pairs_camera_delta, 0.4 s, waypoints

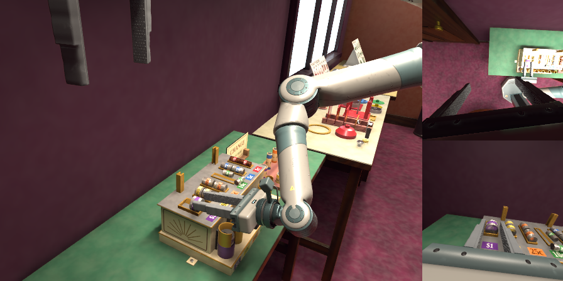R -22 161 843, -85 -5 53, 51 -35 78, 42. L -127 -101 411, -4 90 43, 33 -39 86, 128. Base. Camera 673, 4 -90 -43

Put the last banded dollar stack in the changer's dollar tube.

R: position x=-3 y=+9 z=+7 rotation rx=+0.0 ry=-0.1 rz=-0.1 | L: position x=+0 y=+0 z=+0 | base forward=+0 left=+0 turn_left=+0.0
